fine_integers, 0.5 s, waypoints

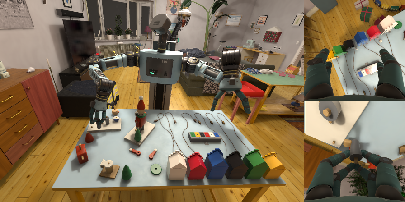R 567 -280 107, 35 -20 -91, 55 83 3, 18, tips 19 -14 129, 19 20 130, -19 3 131, -19 -6 131. L 550 384 304, 46 12 -88, -20 -95 -23, 112, tips 19 66 131, 19 -66 131, -19 -66 131, -19 66 131. Base. Camera 1108 142 607, -86 -16 -49, -21 98 5
56681,-27973,10664,7954,26119,-1274,1814,1858,-1409,12948,1857,2025,13046,-1857,317,13053,-1857,-590,13077,55033,38413,30360,-28557,3728,-6663,11170,1855,6609,13105,1857,-6615,13101,-1857,-6615,13101,-1857,6612,13102,0,0,0

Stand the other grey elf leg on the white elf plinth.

49745,-30414,10219,12514,24475,-2106,362,1858,1203,11450,1857,-2366,10050,-1857,-3667,9387,-1857,3468,9489,55021,38417,30373,-28557,3725,-6668,11170,1855,6612,13103,1857,-6616,13100,-1857,-6616,13100,-1857,6616,13100,-1,-3,-4
